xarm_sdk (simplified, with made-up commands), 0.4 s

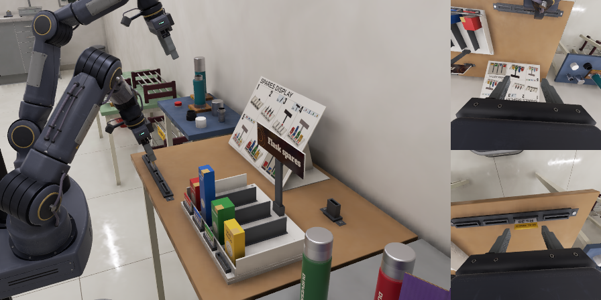R 417 162 71, 28 0 -96, 0 100 0, 66. L 517 132 418, 34 -1 -94, 0 100 -1, 66. Base. Camera 181 -1093 667, 35 83 -43, 92 -40 -3
right.set_servo_cartesian([417.2, 162.1, 71.5, 179.8, 16.0, 179.9])
right.set_gripper_position(512)
left.set_servo_cartesian([516.9, 131.6, 418.4, -179.6, 19.8, -180.0])
left.set_gripper_position(512)
base.move(0.0, 0.0, 0.0)

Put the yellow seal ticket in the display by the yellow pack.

right.set_servo_cartesian([416.9, 161.7, 47.6, 180.2, 16.2, 180.0])
left.set_servo_cartesian([517.1, 131.6, 418.4, -179.6, 19.8, -180.0])
base.move(0.2, -0.1, 0.0)
